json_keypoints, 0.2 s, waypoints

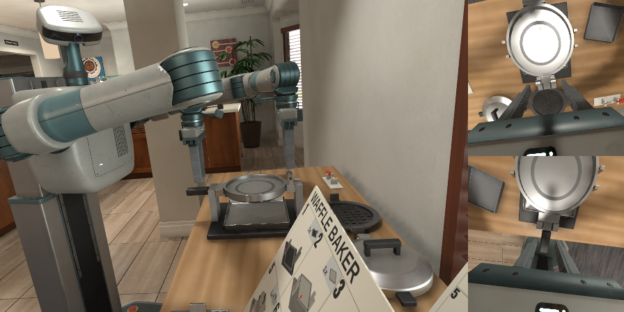R 361 95 928, 0 0 -100, 15 -99 0, 46. L 647 139 960, 0 0 -100, -15 99 0, 80. Base. Camera 703 -760 1217, -24 94 -25, 97 23 -9
{"right": {"points": [360.8, 95.6, 1048.2, 356.2, 127.8, 928.1, 366.3, 62.8, 928.3]}, "left": {"points": [646.3, 139.3, 1079.8, 639.3, 188.9, 959.8, 654.0, 90.0, 959.7]}, "base": [0.0, 0.0, 0.000]}

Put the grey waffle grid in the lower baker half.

{"right": {"points": [363.4, 97.8, 1047.1, 358.5, 130.7, 927.2, 368.7, 65.7, 927.0]}, "left": {"points": [649.3, 142.2, 1077.7, 641.7, 191.9, 957.9, 656.4, 93.1, 957.6]}, "base": [52.0, 56.9, 0.161]}
